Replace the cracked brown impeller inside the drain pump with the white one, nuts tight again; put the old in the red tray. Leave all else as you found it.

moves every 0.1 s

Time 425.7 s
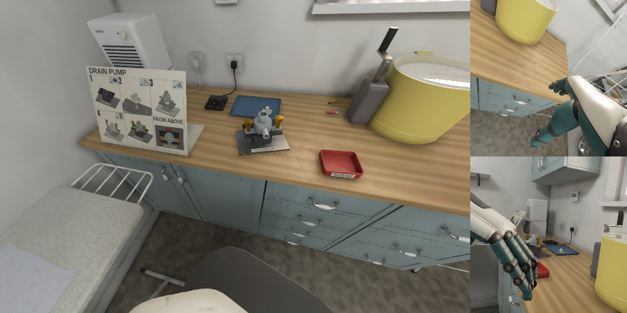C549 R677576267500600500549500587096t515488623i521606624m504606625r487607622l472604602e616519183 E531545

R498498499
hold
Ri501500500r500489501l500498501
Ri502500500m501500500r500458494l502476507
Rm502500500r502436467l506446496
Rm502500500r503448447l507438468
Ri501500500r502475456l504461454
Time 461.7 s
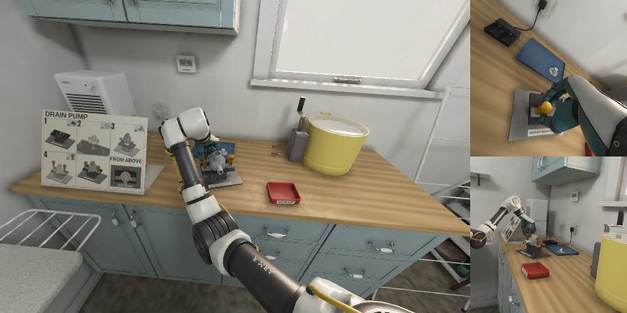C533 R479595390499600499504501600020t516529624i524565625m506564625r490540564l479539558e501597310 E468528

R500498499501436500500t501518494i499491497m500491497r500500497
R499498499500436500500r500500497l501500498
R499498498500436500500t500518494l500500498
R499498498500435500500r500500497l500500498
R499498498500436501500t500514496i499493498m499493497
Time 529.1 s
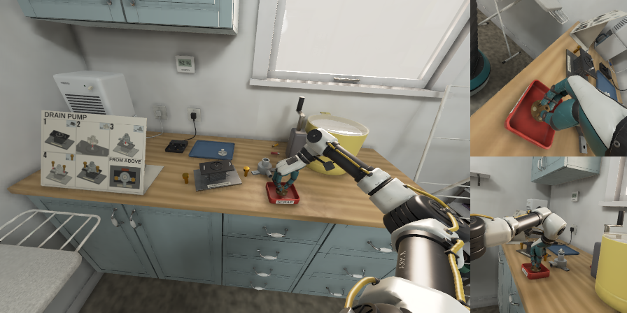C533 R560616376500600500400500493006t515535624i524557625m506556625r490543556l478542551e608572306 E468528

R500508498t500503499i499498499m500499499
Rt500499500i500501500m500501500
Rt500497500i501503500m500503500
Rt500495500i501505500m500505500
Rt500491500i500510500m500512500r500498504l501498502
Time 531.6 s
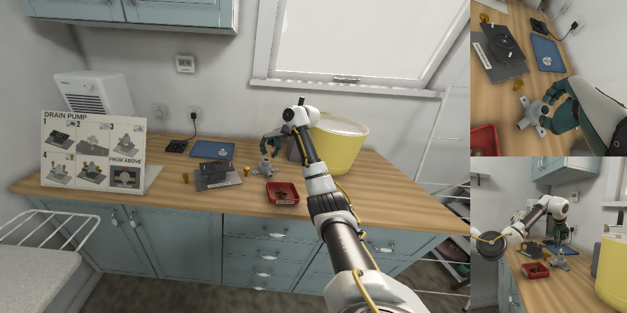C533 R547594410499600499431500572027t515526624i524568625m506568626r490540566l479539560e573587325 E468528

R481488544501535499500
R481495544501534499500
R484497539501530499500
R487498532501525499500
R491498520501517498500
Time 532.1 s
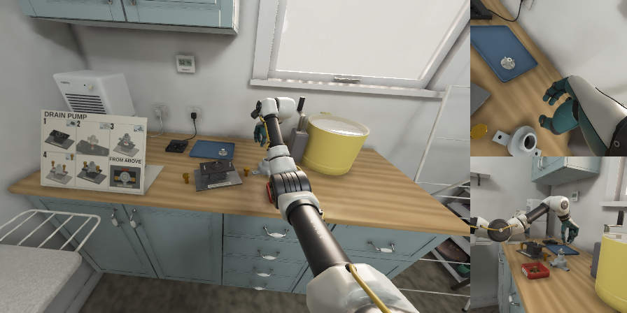C533 R539592429498600499474500596027t515526624i524568625m506568626r490540566l479539560e547577333 E468528

R495499509
R499499501501503499500
hold
hold
B501500501
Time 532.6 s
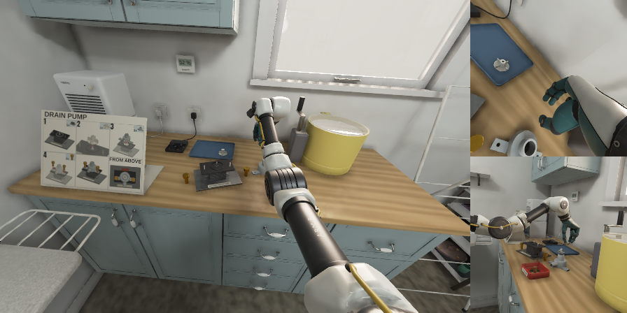C533 R538593431499600500478500598027t515526624i524568625m506568626r490540566l479539560e543575334 E468528

B506499509
B516497523
B527495537
B533494545
R497502503 B533494545
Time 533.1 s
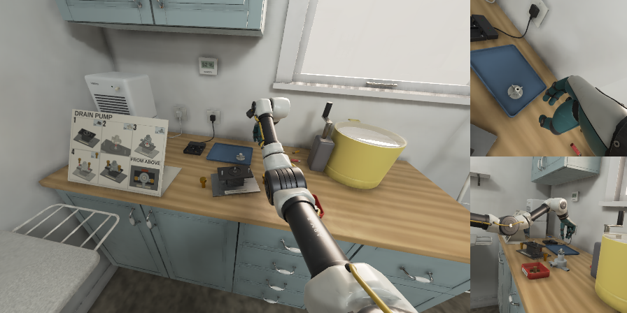C533 R538593431499600500478500598027t515526624i524568625m506568626r490540566l479539560e545575332 E468528

B527495537
B518496524
hold
hold
hold
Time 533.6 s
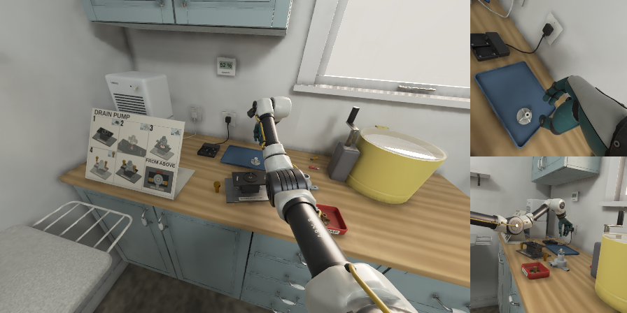C533 R539592430500600500478500598027t515526624i524568625m506568626r490540566l479539560e543576334 E468528

hold
hold
hold
hold
hold
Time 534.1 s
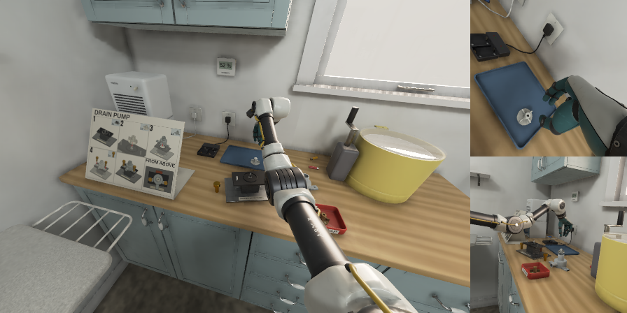C533 R538593431500600500478500598027t515526624i524568625m506568626r490540566l479539560e543575334 E468528

hold
hold
hold
R499506498
R499514498
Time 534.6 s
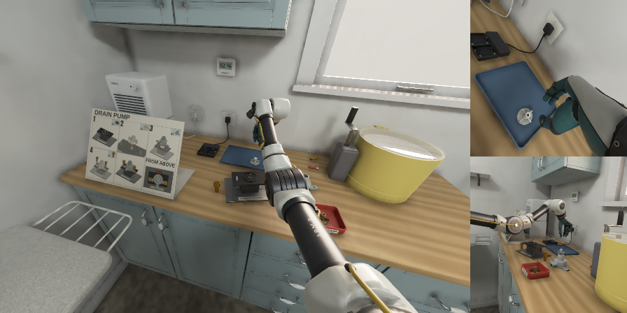C533 R538595431500600500478500598027t515526624i524568625m506568626r490540566l479539560e543576334 E468528

R499524498
R499527499
R499527498
R499521498
R499511498
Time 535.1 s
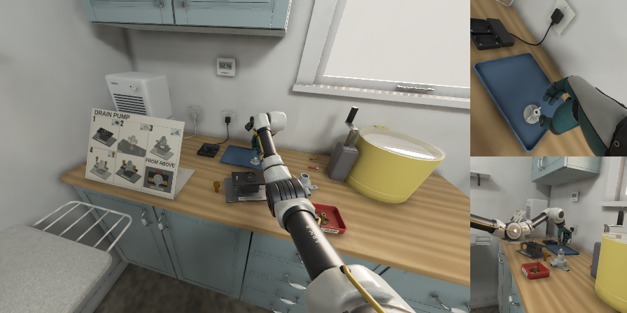C533 R538607431500600500478500598027t515526624i524568625m506568626r490540566l479539560e545583332 E468528

R500502498
hold
R500498498
hold
R499504498
R499513498500499499500
R499522498t500510501i499490501m500489500
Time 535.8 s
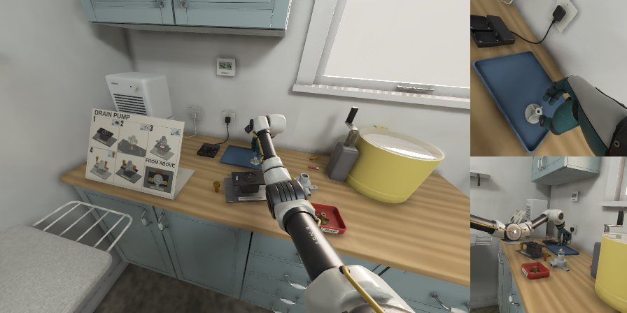C533 R538610431500600500478500598027t515526624i524568625m506568626r490540566l479539560e545585331 E468528

R500524498
R500520498t500509500i500493500m500494499
R500510498t500503499i500497499m500498499
Rt501505498i500496499m500497499r500500499
Rt501510497i499493498m500494498r500500497l500500498
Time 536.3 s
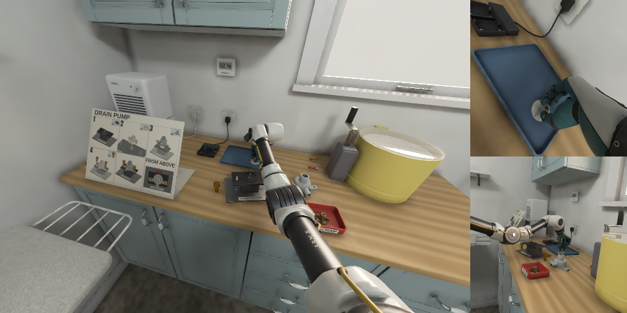C533 R538618431500600500477500597009t515534624i524559625m506559625r490540566l479539560e545588330 E468528

Rt502514495i498492497m500492497l501500497
Rr500500497
Rm500494498r500500497l501501497
Rt501513496i499493498r500500497
Rr500500497l500500498
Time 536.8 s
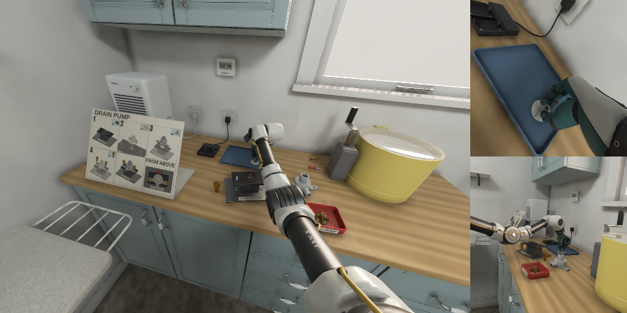C533 R538618431500600500477500597006t515536624i523558625m506557625r490540562l479540555e545588330 E468528

Rr500500497l500500498
hold
R500496498r500501497l500501498
R499486498
R498473497
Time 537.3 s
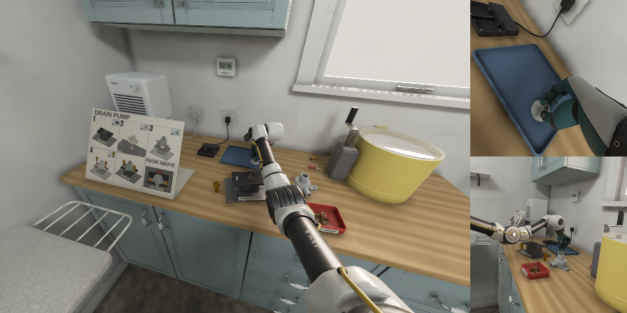C533 R538617431500600500477500597006t515536624i524558625m506557625r490540558l479540553e545588330 E468528

R495457495r499501499l500501499
R490448490
R480447483
R470455476r500501499l500501499
R461469469
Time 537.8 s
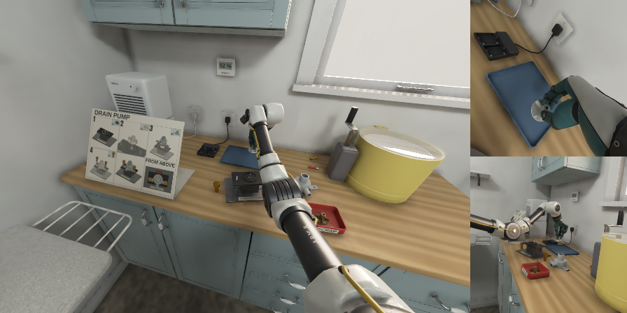C533 R531595425500600500477500597006t515536624i524558625m506557625r490541557l478542551e541584331 E468528

R455481465
R452492463
R450496462
R451498463
R453499464
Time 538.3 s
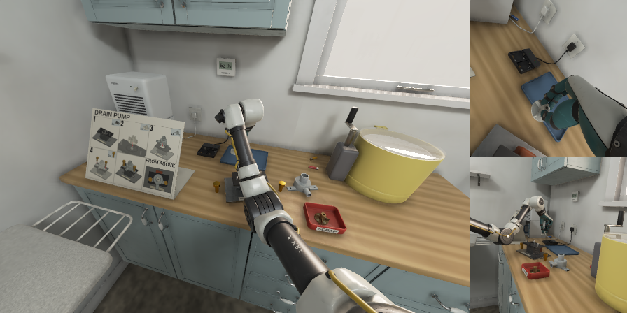C533 R509591408500600501477499597006t515536624i524558625m506557625r490542556l478542551e529593326 E468528

R461499469
R470500476
R484498487
hold
hold
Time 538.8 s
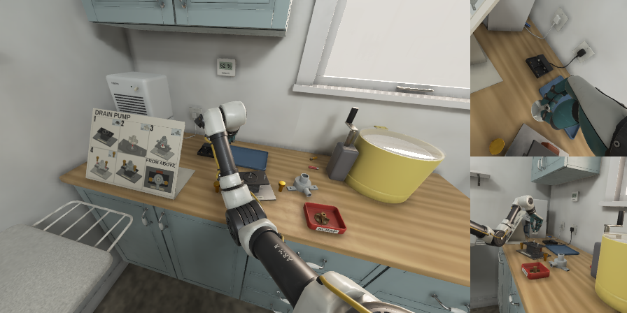C533 R497591399501600500477500597006t515536624i524558625m506557625r490542556l478542551e519597321 E468528

hold
hold
R499498498 B499500499
B493504489
B483511472
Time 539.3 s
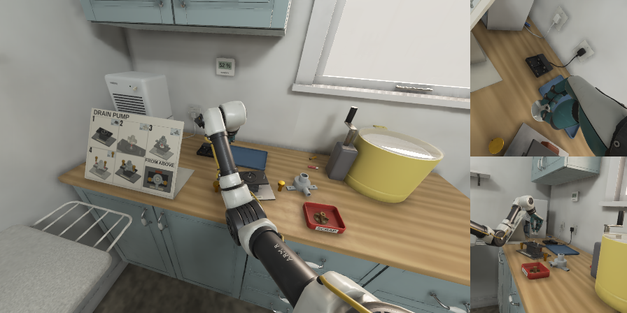C533 R497591399501600500477501597006t515536624i524558625m506557625r490542556l478542551e519597320 E468528

B473517456
R500494493501500501500 B468519451
B471517455
B480512468
hold
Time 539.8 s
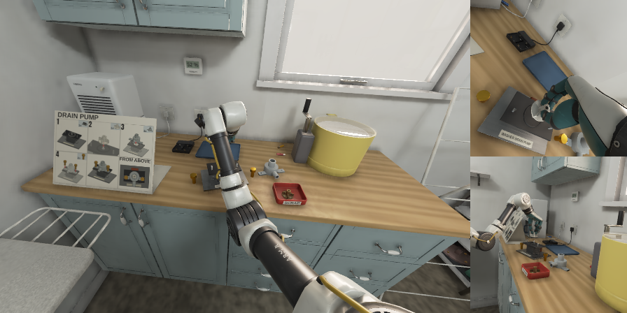C532 R496590400499600501477499597006t515536624i524558625m506557625r490542556l478542551e518597324 E468528

hold
hold
R500498499
hold
hold
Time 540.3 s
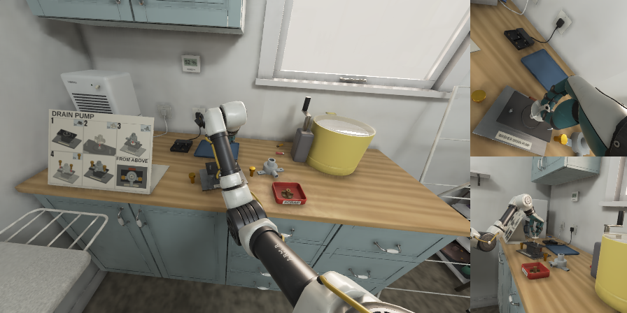C533 R497591399500600500477500597006t515536624i524558625m506557625r490542556l478542551e519597320 E468528

hold
hold
hold
Rt502512496r500501500
hold
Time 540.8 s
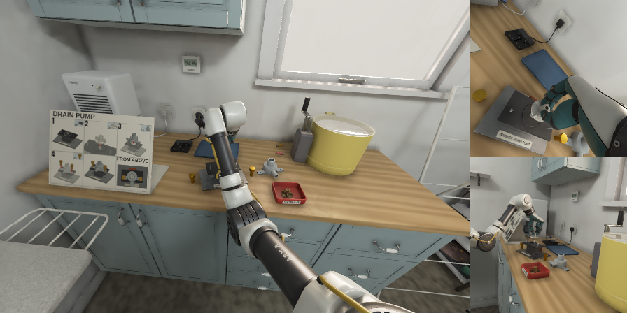C533 R497591399500600500477500597006t515536624i524558625m506557625r490542556l478542551e519597321 E468528

R500499498
R501505497
R502510496
R502512496
R501510497
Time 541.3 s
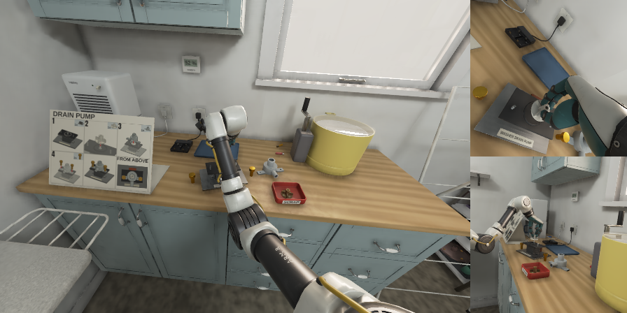C533 R497594398500600500477500597006t515536624i524558625m506557625r490543556l478542551e520600320 E468528

R500509497
R499506498
hold
hold
hold
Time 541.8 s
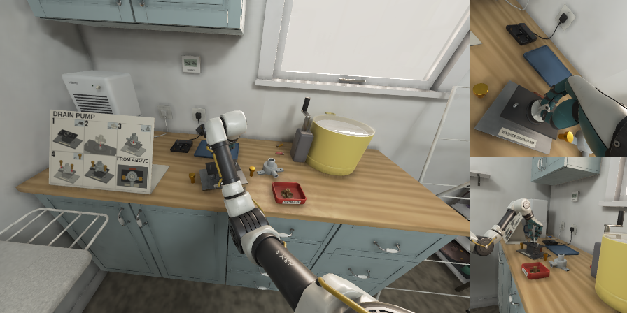C533 R497598398500600500477500597006t515536624i524558625m506557625r490543556l478542551e521602318 E468528

R500502498
R500505498
R500508499
R500506499t501509497i499494498m500495497
Rt500503499i500498499m500498499
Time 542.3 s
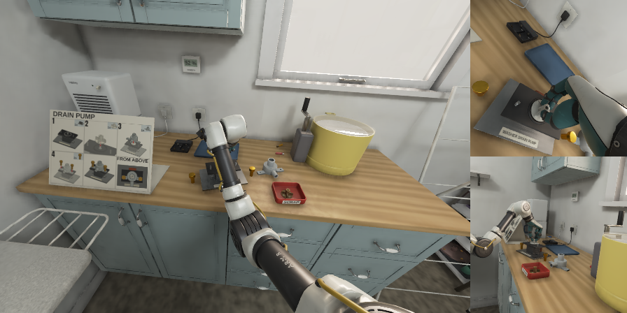C533 R498601398500600500477500597006t515536624i524558625m507557625r490543556l478542551e522604317 E468528

Rt500499500i500501500m500501500
Rt500497500i500504500m500504500
R500497499t500495500i500506500m500505500
Rt500490500i500510500m500511500r500500503l501498503
Rt500493500i499507500m500509500r500499504l501497504
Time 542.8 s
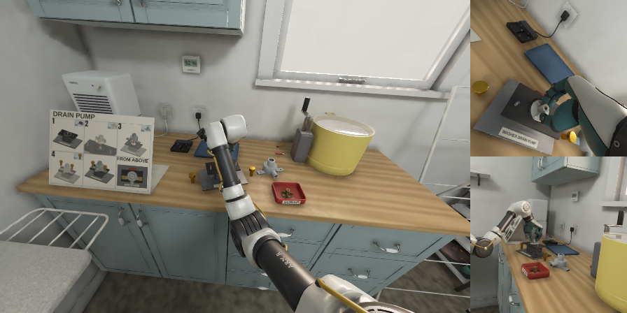C533 R498601398500600500477500597022t515528624i524566625m507565625r490543558l478541552e522604318 E468528

R499498498m500505500r500498507l500498504
Rr500499504l501498503
Rr500501503l501498503
R500491499r500500502l501499503
R501480499
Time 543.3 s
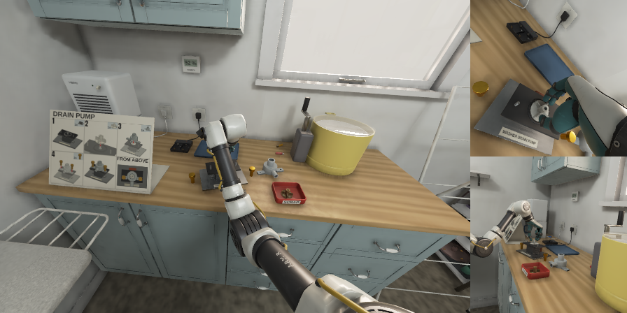C533 R497599398500600500477500597027t515525624i523568625m507568625r490541564l479538558e522603318 E468528

R512474502t500490500i500510500m500511500r500500502
R530475507r500500502l500501501
R546483512m500509500r500499501
R554490514r500499501l500501501
R555503514l500500501
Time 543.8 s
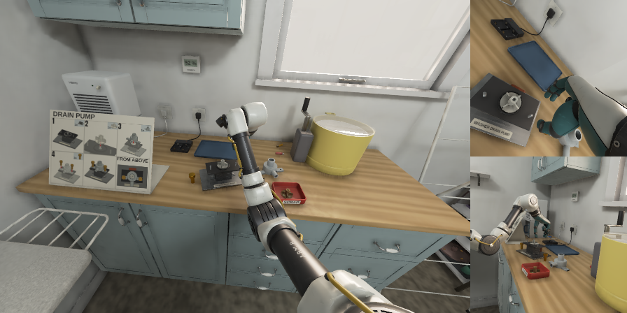C533 R515592404500600500477500597047t515516624i523578625m507579625r490540566l479539559e533598324 E468528

R552514514
R551521513
R551520513
R553513514
R553505514
